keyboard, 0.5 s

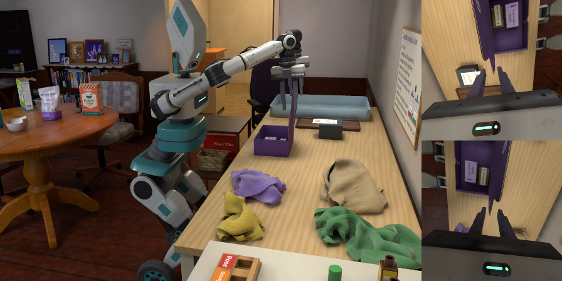R 311 377 1565, 8 100 -2, 95 -9 -29, 34. L 393 376 1838, 8 100 -2, -95 9 29, 35. Base. Camera 609, -1 31 95, 100 3 0

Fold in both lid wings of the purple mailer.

R> d1 f28 s1 j3 L> d1 f28 s2 i1 j3
